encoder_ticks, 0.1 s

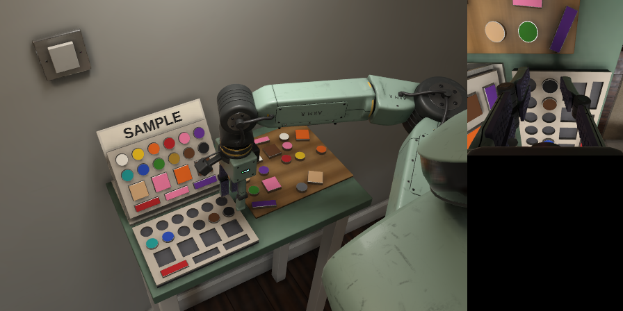R joints 59 103 -80 124 -74 90 -20, 615 39 58, 2 2 -100, -100 6 -2, 40. Torso joints 561. Base. Camera 63 354 833, 61 -35 -72, -51 -86 -1
2722,3220,1142,3463,1205,3066,1820,40,561,0,0,2048

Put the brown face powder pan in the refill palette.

2766,3208,1133,3405,1191,3086,1718,40,561,0,0,2048
